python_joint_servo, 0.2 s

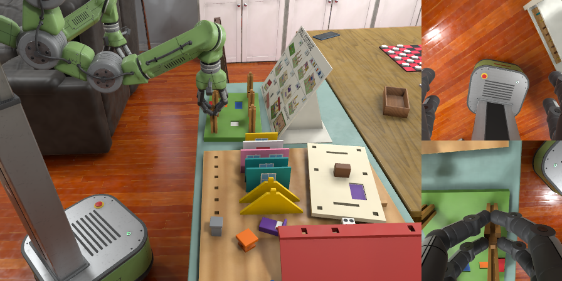R joints 39 -20 67 64 133 142 -44, 407 -420 122, 11 9 -99, -67 75 0, 0, tips 18 -7 146, 18 6 146, -18 14 146, -18 -12 146. L joints -13 -38 78 72 121 147 -126, 400 125 127, 0 0 -100, 17 -98 0, 126, tips 18 74 147, 18 -74 147, -18 -74 147, -18 74 147. Torso joints 701. Base. Camera -278 -1128 679, 56 60 -57, 71 -71 -4
right.servo_j([0.689, -0.347, 1.174, 1.124, 2.319, 2.487, -0.768])
right.gripper.move(0.000)
right.move_thumb(0.018, -0.007, 0.146)
right.move_index(0.018, 0.006, 0.146)
right.move_middle(-0.018, 0.014, 0.146)
right.move_ring(-0.018, -0.012, 0.146)
left.servo_j([-0.222, -0.665, 1.357, 1.264, 2.115, 2.558, -2.204])
left.gripper.move(0.126)
left.move_thumb(0.018, 0.074, 0.147)
left.move_index(0.018, -0.074, 0.147)
left.move_middle(-0.018, -0.074, 0.147)
left.move_ring(-0.018, 0.074, 0.147)
torso.move(0.701)
base.move(0.000, 0.000, 0.000)

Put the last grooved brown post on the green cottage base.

right.servo_j([0.681, -0.346, 1.190, 1.105, 2.295, 2.506, -0.776])
right.move_thumb(0.018, -0.008, 0.145)
right.move_index(0.018, 0.006, 0.145)
right.move_middle(-0.018, 0.011, 0.145)
right.move_ring(-0.018, -0.009, 0.145)
left.servo_j([-0.222, -0.666, 1.360, 1.262, 2.112, 2.561, -2.206])
